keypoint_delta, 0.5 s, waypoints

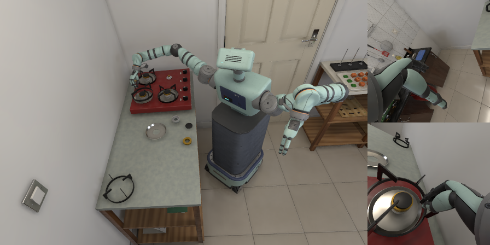R -446 962 1295, 11 98 -19, -68 -6 -73, 0, tips 13 35 104, 20 45 106, 5 45 104. L 343 733 527, 0 100 0, 49 0 87, 81, tips 13 10 103, 18 -89 104, 3 -90 105. Base. Camera 1118, -7 73 68, 100 9 0

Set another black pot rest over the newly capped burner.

R504528496496501510495502510t507542468i493474484m499481488 L500500500501500500501500500 B500500500
